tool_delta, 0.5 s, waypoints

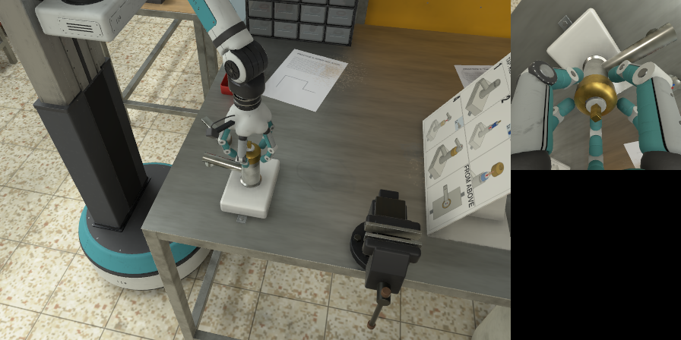R -30 733 723, 0 100 0, 25 0 97, 60, tips 0 -38 147, 37 -12 147, 23 31 147, -22 30 147, -37 -12 147. Base. Camera 878, -2 74 67, 100 2 0

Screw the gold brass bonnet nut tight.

R500500500500500495491t500505500i495502500m497496500r503496500l504501500
